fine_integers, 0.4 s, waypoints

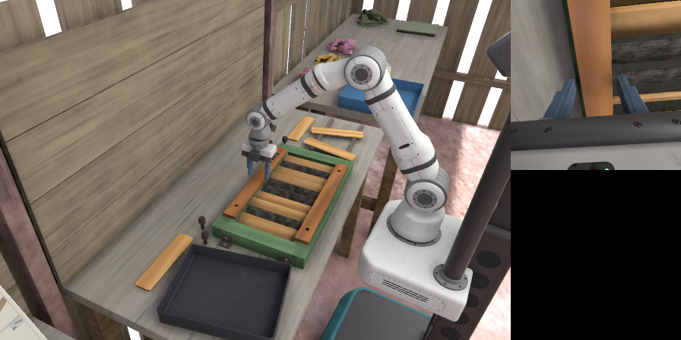R 592 65 880, -1 0 -100, -100 -9 1, 53. Base. Camera 13 1078 1733, 41 -70 -58, -86 -52 2
59234,6470,87954,23172,-21102,-78,5350,0,0,0

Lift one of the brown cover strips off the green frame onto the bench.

59247,6438,86169,23268,-21067,22,5353,1,0,0
